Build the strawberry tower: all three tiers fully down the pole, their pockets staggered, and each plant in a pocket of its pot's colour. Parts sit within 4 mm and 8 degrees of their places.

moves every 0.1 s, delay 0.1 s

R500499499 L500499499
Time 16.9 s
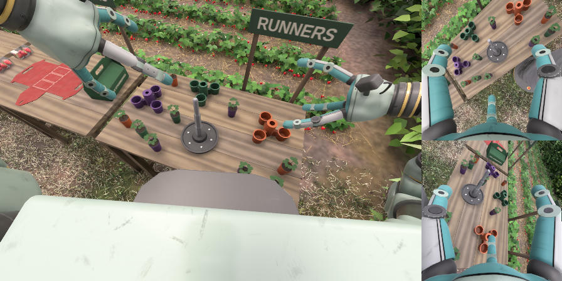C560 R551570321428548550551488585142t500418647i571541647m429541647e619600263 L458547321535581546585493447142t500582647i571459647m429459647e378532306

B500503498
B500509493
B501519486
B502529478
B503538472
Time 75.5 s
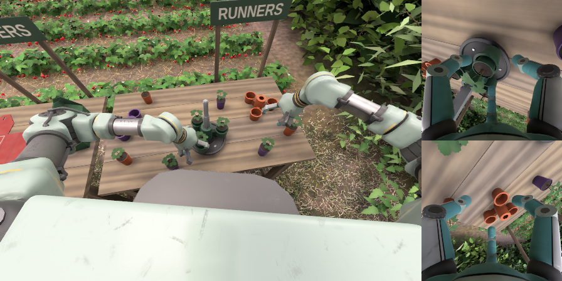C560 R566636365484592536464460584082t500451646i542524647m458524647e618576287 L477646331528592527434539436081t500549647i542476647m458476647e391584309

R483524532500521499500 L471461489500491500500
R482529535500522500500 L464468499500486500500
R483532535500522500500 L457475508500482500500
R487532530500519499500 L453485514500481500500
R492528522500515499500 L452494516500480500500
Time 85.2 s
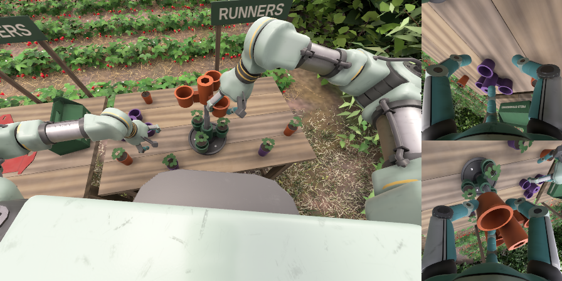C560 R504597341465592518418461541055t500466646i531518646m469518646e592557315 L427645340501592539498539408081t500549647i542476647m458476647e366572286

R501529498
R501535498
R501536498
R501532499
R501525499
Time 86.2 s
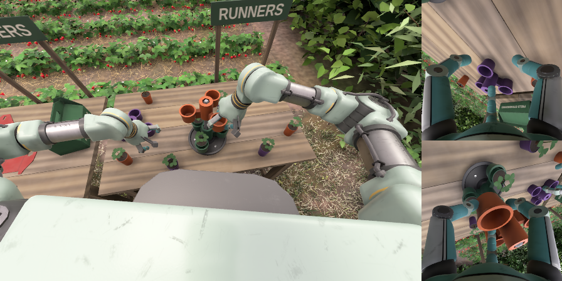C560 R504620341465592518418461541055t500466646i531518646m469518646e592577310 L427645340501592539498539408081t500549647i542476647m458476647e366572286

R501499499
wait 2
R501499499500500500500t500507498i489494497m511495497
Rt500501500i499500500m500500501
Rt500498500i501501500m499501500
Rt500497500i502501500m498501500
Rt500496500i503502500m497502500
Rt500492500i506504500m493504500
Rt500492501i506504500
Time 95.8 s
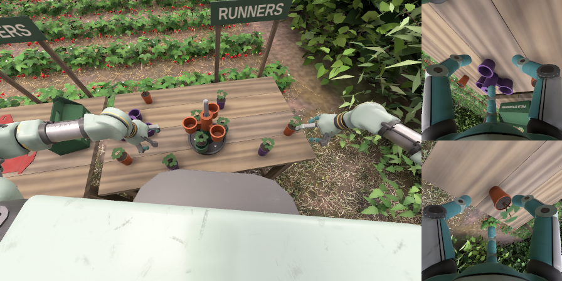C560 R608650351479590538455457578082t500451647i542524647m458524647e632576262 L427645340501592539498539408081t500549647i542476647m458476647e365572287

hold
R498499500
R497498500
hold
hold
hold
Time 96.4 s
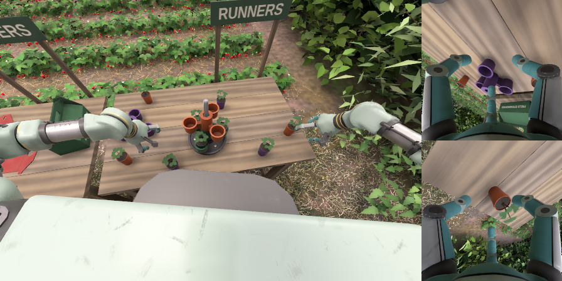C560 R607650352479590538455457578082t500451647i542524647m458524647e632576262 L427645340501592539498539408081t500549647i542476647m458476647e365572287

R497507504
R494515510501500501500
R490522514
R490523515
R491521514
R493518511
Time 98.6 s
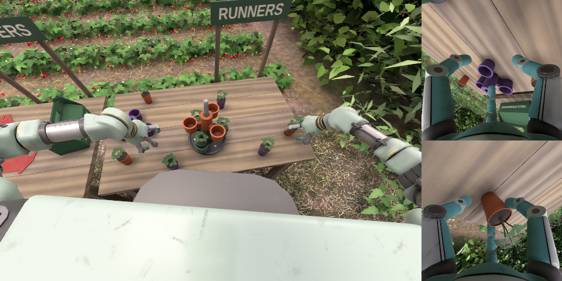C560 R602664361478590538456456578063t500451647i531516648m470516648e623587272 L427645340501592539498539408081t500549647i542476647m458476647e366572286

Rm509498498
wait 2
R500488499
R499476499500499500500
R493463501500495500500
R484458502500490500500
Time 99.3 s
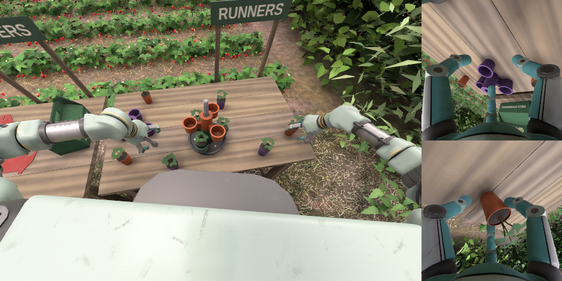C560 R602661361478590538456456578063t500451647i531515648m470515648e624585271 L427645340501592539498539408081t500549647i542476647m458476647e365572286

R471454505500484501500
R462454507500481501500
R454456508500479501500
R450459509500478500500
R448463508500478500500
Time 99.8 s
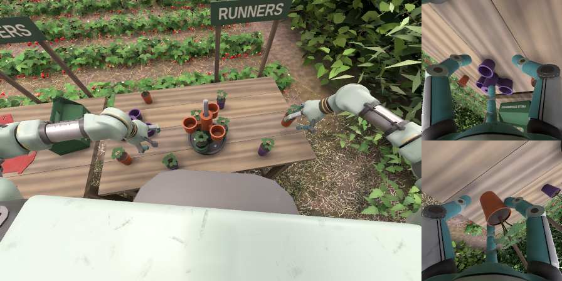C560 R589642363469590532439456566062t500451647i531515648m470515648e625578276 L427645340501592539498539408081t500549647i542476647m458476647e365572287

R447465508500478500500
R445467508500479500500
R444468508500479500500
R442471508500479500500
R442473507500478501500
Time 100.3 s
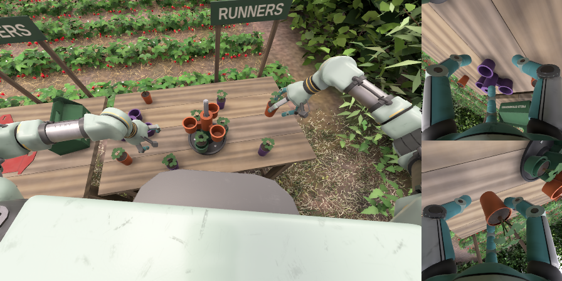C560 R562625367460590519419456539062t500451647i532515648m470515648e614574294 L427645340501592539498539408081t500549647i542476647m458476647e366572286

R441476507500478501500
R441478507500479501500
R440481507501479500500
R439483507501479500500
R438487507501478500500
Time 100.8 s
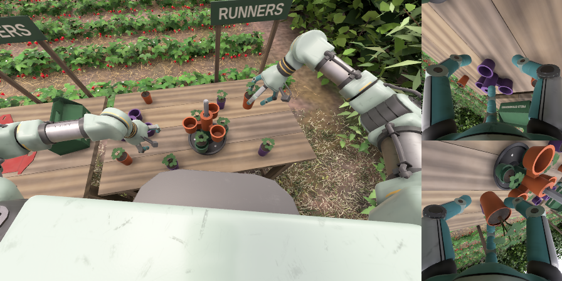C560 R538616370456590506411456513062t500451647i532515648m470515648e600571307 L427645340501592539498539408081t500549647i542476647m458476647e366572286

R437491507500479500500
R438499506500479500500
R441506505500480500500
R455515503500482500500
R471520501501486500500
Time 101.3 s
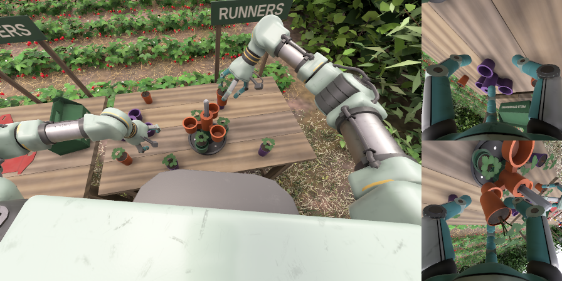C560 R507615374457590489413456480062t500451647i532515648m470515648e568568321 L427645340501592539498539408081t500549647i542476647m458476647e366572286

R488516500501492500500
hold
hold
hold
hold
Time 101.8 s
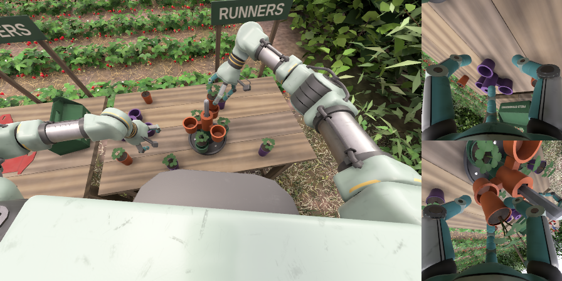C560 R502620375459590486415456471062t500451647i532515648m470515648e562570321 L427645340501592539498539408081t500549647i542476647m458476647e366572286

hold
hold
R501498497
R502498496
hold
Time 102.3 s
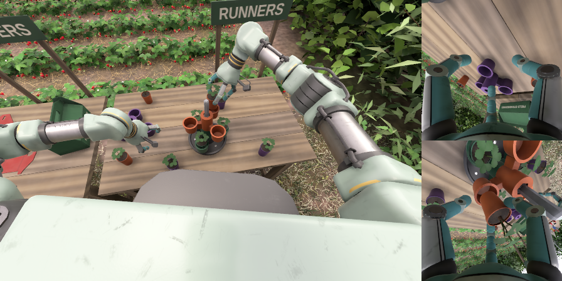C560 R502620374459590486415456471062t500451647i532515648m470515648e563570321 L427645340501592539498539408081t500549647i542476647m458476647e366572286

hold
hold
hold
R501507499499501501500
R500516499
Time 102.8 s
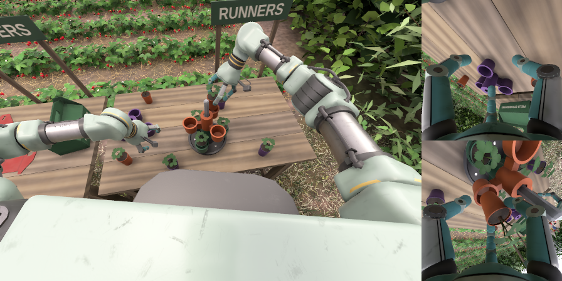C560 R502621374458590486415456471062t500451647i532515648m470515648e563570321 L427645340501592539498539408081t500549647i542476647m458476647e366572286

R500523499
R500522499
R501520498
R501516498500501500500
R501513498
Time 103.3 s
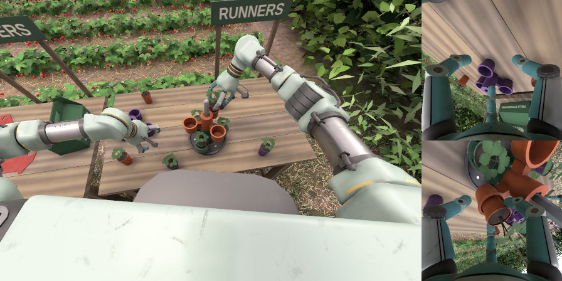C560 R502630374458589485415455472062t500451647i532515648m470515648e560575320 L427645340501592539498539408081t500549647i542476647m458476647e366572286

R501510498
hold
R501501498
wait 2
Ri509505500m491505500
hold
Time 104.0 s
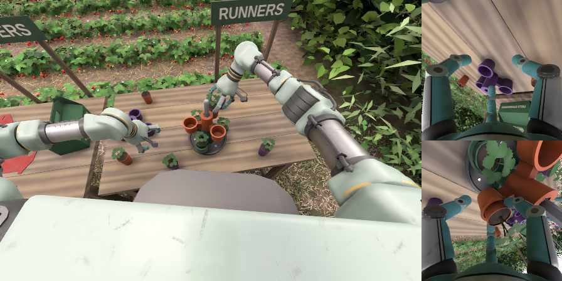C560 R502634374458589485415455473063t500451647i532515648m470515648e559577320 L427645340501592539498539408081t500549647i542476647m458476647e366572286

Ri510505500m490505500
Ri505504499m493505499
Ri501502499m498503499
Ri498501499
Ri498501499m501501499
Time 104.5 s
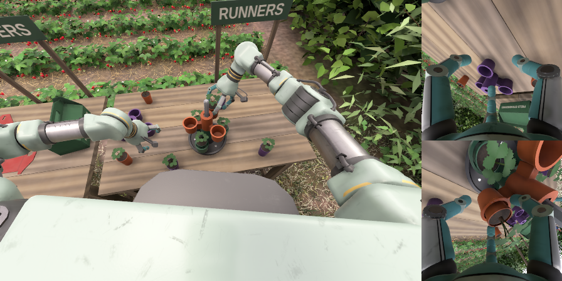C560 R502634374458589485415455473078t500451647i540522648m460522647e559577320 L427645340501592539498539408081t500549647i542476647m458476647e366572286

hold
R501498498
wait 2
R507489500i504502500m497502500 L492498491500499500500
R514479503 L482497482500498500500
R523466506 L469494472500497500500
R528459507 L461491467500496500500
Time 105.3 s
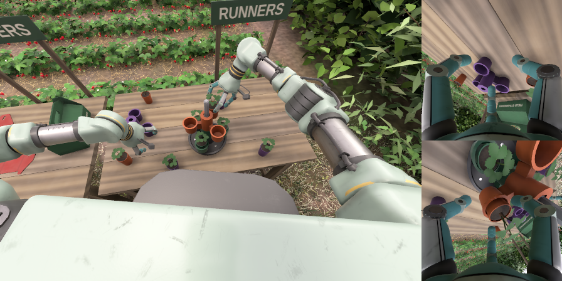C560 R505630375458589485415455473081t500451647i542524647m458524647e561575320 L423645336500592539500539408081t500549647i542476647m458476647e364571283

R532454506500506500500e524473503 L456490462500493501500
R535454504500512500500 L456491458499491501500
R537458501500517500500 L462498452499488500500
R536462499500519501500 L470507450499486500500
R534465498500520501500 L481516459500487500500
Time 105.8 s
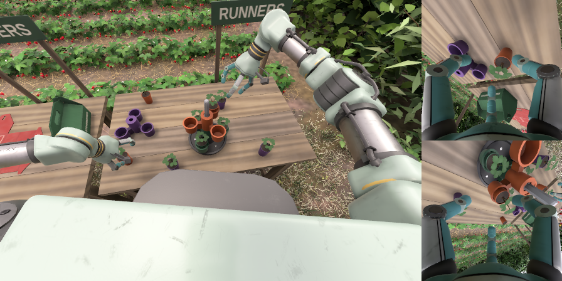C560 R521609378456589494411455489082t500451647i542524647m458524647e579564319 L403643316494592538514538409081t500549647i542476647m458476647e353557260

R532467497500521500500 L490521473500489500500
R530470496500521500500 L496516487500493500500
R529473496500521500500
R528474496500521500500
R527475495500521500500
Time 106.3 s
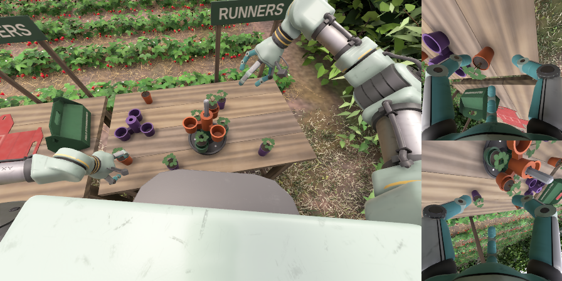C560 R533597378456589507412455515082t500451647i542524647m458524647e593559314 L399649310490592537523538411081t500549647i542476647m458476647e353558258

R526475494500520500500
R525477494500520500500
R524477495500520500500
R523478495500521500500
R522478495501521500500
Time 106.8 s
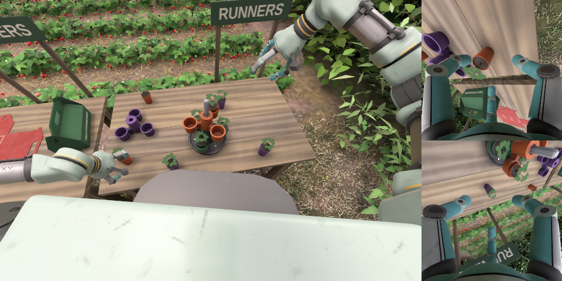C560 R544587377460589521421455543082t500451647i542524647m458524647e604552307 L399649310490592537523538411081t500549647i542476647m458476647e353558259

R522479495501521500500
R521479496500521500500
R520481496500520500500
R516484497500517500500
R513487497500513500500
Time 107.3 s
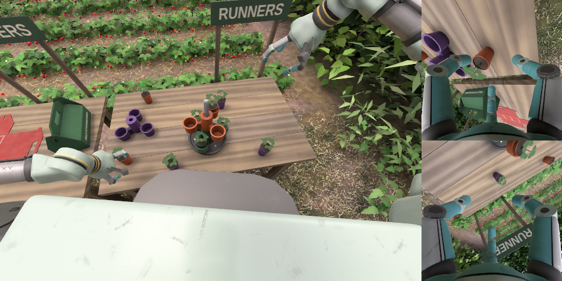C560 R554578376470589533439455566082t500451647i542524647m458524647e612545302 L399649310490592537523538411081t500549647i542476647m458476647e352558259

R507492498500507500500
R504495498500503500500
hold
hold
hold
L499507504
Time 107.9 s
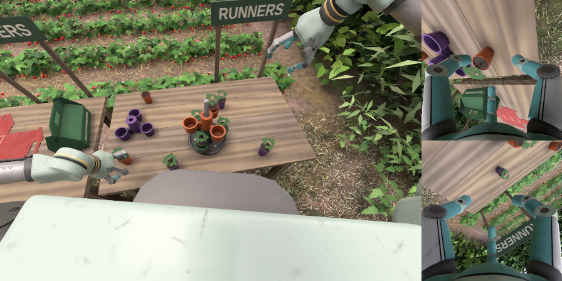C560 R556576375473589536446455571082t500451647i542524647m458524647e614543300 L399649310490592537523538411081t500549647i542476647m458476647e353558259

L497515510
L495523515499500500500
L495525516
L496523515
R500499499 L497519513e505511514
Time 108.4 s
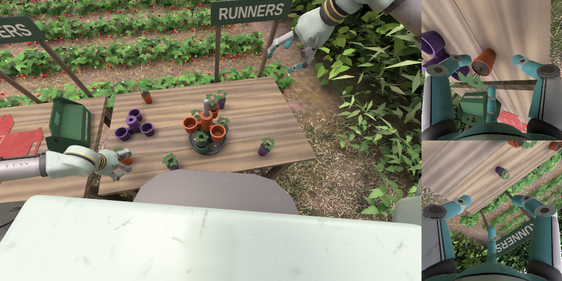C560 R556576375473589536446455571082t500451647i542524647m458524647e614543300 L397657315490593536523537410081t500549647i542476647m458476647e354562262

L497514510
L498511508
L499506504
hold
hold
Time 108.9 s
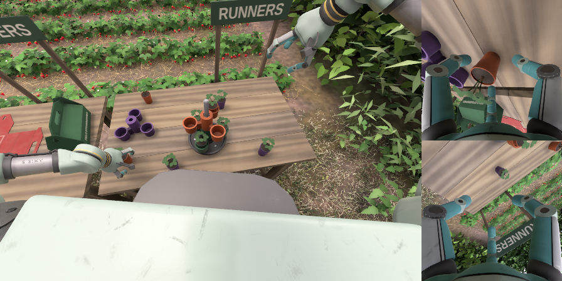C560 R556576375473589536446455571082t500451647i542524647m458524647e613543300 L396663319490593536523537410081t500549647i542476647m458476647e356566266

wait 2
Li492505500m509505500
Li493504501m508505501
Li493504501m508505501
Li493504501m508504500
Li492504500m508505499
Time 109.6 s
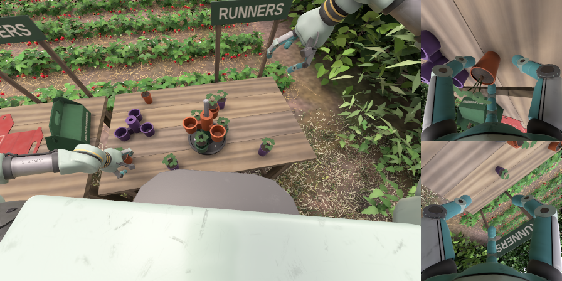C560 R556576375473589536446455571082t500451647i542524647m458524647e613543300 L396663319490593536523537410068t500549647i534480648m467481648e356566266

Li492505500m509505499
Li491505499m509505499
Lm509503499
Li491503499
Li492502499
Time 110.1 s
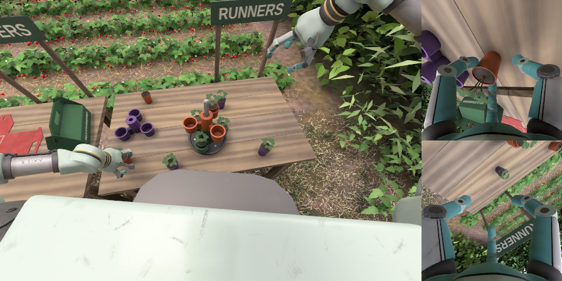C560 R556576375473589536446455571082t500451647i542524647m458524647e613543300 L396663320490593536523537410063t500549647i532483648m470484648e356566266

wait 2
L501489499
L501478499500501500500
L504468503500504500500
L509463507500507500500
L516458512500512500500
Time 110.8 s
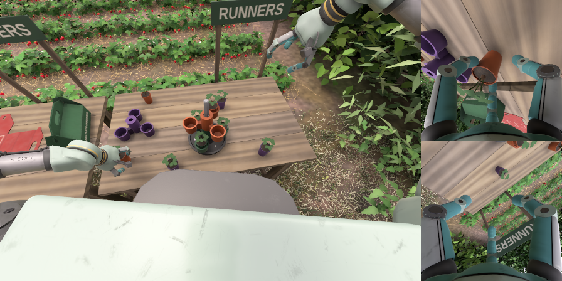C560 R556576375473589536446455571082t500451647i542524647m458524647e614543300 L397654320492593536520537409063t500549647i532484648m470485648e354561264

L523453516500515500500
L528449519501516500500
L530448520501516500500
L532449520500515500500
L533449519500514500500
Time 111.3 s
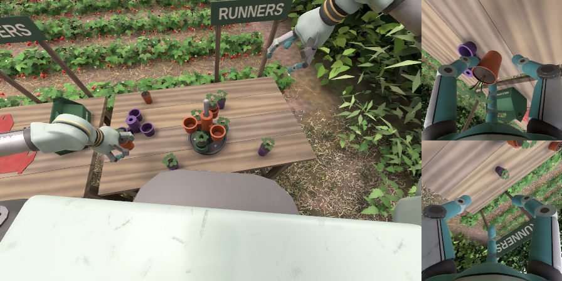C560 R556576375473589536446455571082t500451647i542524647m458524647e613543300 L408635328500593538500538407063t500549647i532484649m470485648e354558266

L534450519500513500500
L535451518500512500500
L536451517500511500500
L538452516500510500500e517491541
L539452516500509500500e522486545
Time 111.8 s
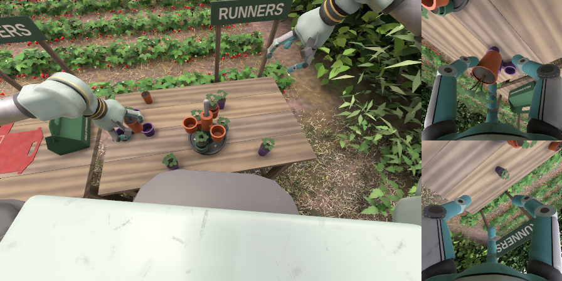C560 R556576375473589536446455571082t500451647i542524647m458524647e613543300 L425611337508593536480537409063t500549647i532484649m470485648e360555281

L541454515500508500500
L542455514500507500500
L544456513500506500500
L546457511500505500500
L547459510501504500500
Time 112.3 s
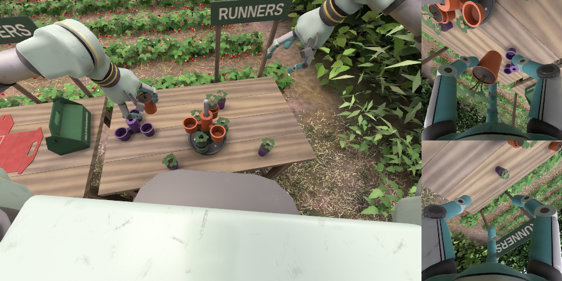C560 R556576375473589536446455571082t500451647i542524647m458524647e613543299 L442593344511593535471537412063t500549647i532484649m470485648e369549297

L550462507
L552466505500502500500
L555471502500501499500
L557476500
L559486496500499499500
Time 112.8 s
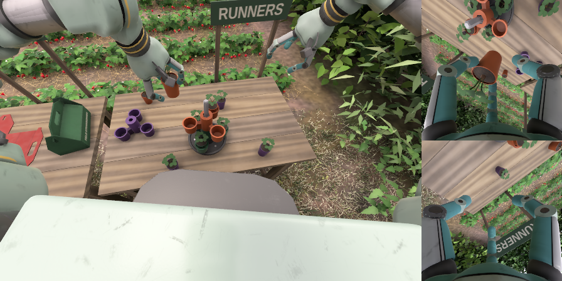C560 R556576375473589536446455571082t500451647i542524647m458524647e613543299 L468577346513593535468537413063t500549647i532484649m470485648e392532318

L560497492500498500500e559487529
L557512488500497500500
L551525486501496500500
L542538485501495499500
L534546484501495499500e542527516
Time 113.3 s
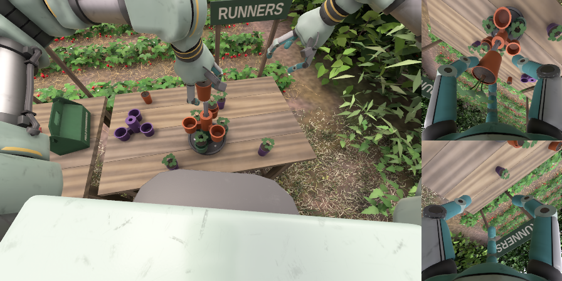C560 R556576375472589536446455571082t500451647i542524647m458524647e613542299 L491581343511593536472537411063t500549647i532484649m470485648e413528327

L526552485500494499500e534537514
L519556488500493499500e531541510
L512558490500491499500e524543507
L508558492500490500500e520545504
L504548495500491500500
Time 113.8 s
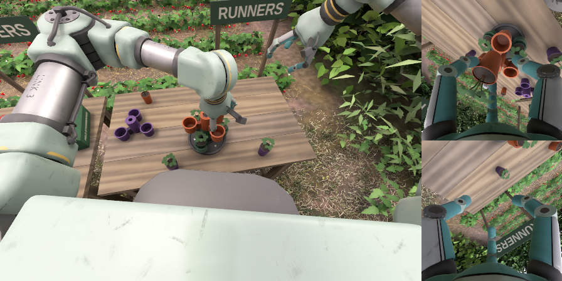C560 R556576375472589536446455571082t500451647i542524647m458524647e613542299 L502606337507593537483537409063t500549647i532484649m470485648e429542333

L502538496500493500500
L500522498
L499509498
hold
hold
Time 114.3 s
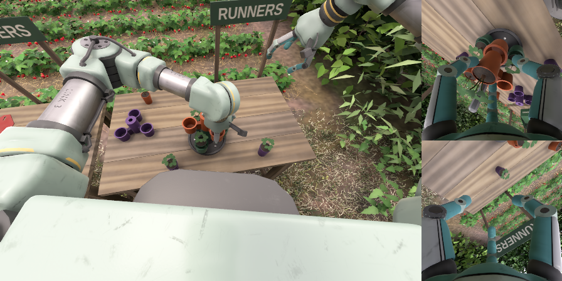C560 R556576375472589536446455571082t500451647i542524647m458524647e613543299 L503620337504593537490537408063t500549647i532484649m470485648e434554333

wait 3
L498498499
L497498499
hold
hold
L499498499
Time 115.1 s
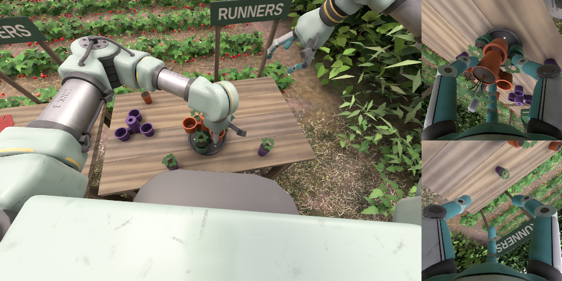C560 R556576375472589536446455571082t500451647i542524647m458524647e613543299 L502620337504593537490537408063t500549647i532484649m470485648e433554333

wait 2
L499507499501499499500
L499516500501498499500
L499523499
L499523499
L499520499501500500500
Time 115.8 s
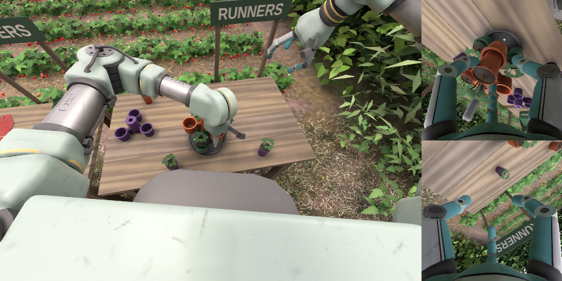C560 R556576375472589536446455571082t500451647i542524647m458524647e613543299 L502627337504593538492538408063t500549647i532484649m470485648e433560332

L499517499
L499513498
L499510498
L499506499
hold
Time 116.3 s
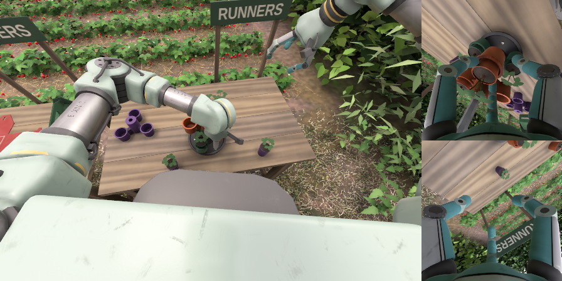C560 R556576375472589536446455571082t500451647i542524647m458524647e613543299 L502633337504592538491538408063t500549647i532484649m470485648e433565331

hold
hold
Li509495500m491495500
hold
Li510495500m490495500
Li505496499m493495499
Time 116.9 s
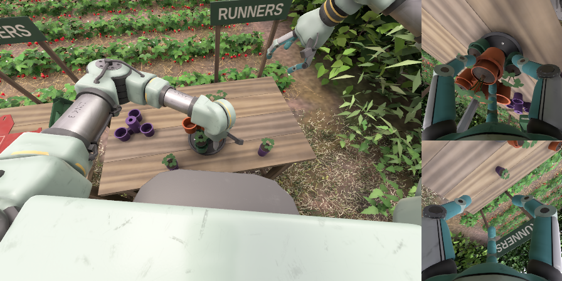C560 R556576375472589536446455571082t500451647i542524647m458524647e613543299 L502634337504592538492538408073t500549647i539480649m463481648e433566331

Li500498499m498497499
Li498499499m501498499
Li498500499
Li498500499m501500499
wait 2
L498490492i504497500m496498500
L498479485
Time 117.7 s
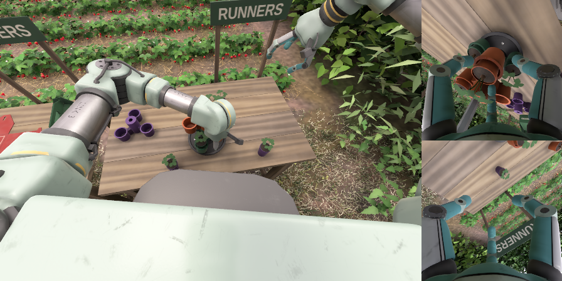C560 R556576375472589536446455571082t500451647i542524647m458524647e613543299 L502634337504592538492538408076t500549647i539478647m461478647e433566331

L497467476i503498500m497498500
L496460472e507467505
L491459474500503500500e497466504
L484460481500507500500e484469501
L469465495500511500500e458478496
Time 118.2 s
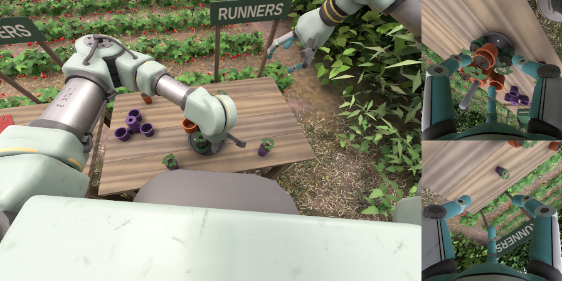C560 R556576375472589536446455571082t500451647i542524647m458524647e613543299 L499617327505592538488539409081t500549647i542476647m458476647e434550333

R498498499 L457468507500513500500e437488489
L448477519500513500500
L447482526500512500500
L448490531500510500500
L451496534500508501500
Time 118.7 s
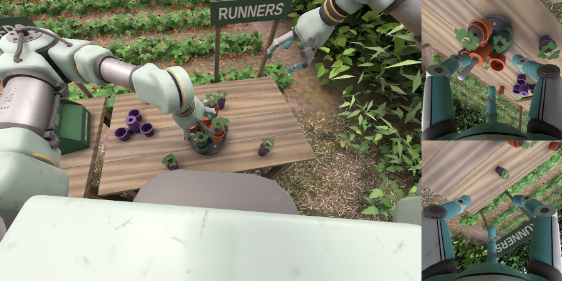C560 R556576375473589536446455571082t500451647i542524647m458524647e613542299 L481607333512592537473539412081t500549647i542476647m458476647e409548328

L453501538500505501500
L456505540500503501500
L458509542501501500500
L459511543501499500500
L460513543501497500500
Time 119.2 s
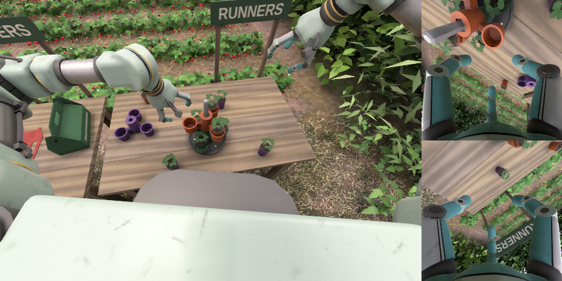C560 R556576375472589536446455571082t500451647i542524647m458524647e613543299 L461609352514592536467538414081t500549647i542476647m458476647e386554314

L461514543500495500500
L462514543501492500500
L461513543501490500500
L460511542501488500500
L460507540501486500500
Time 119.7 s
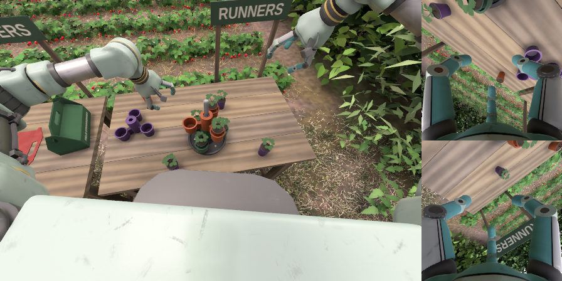C560 R556576375473589536446455571082t500451647i542524647m458524647e613543299 L443616372511592537477538411081t500549647i542476647m458476647e380559309

L465504533501487501500
L472501524500489501500
L484499513500493500500
hold
L500498499501499500500
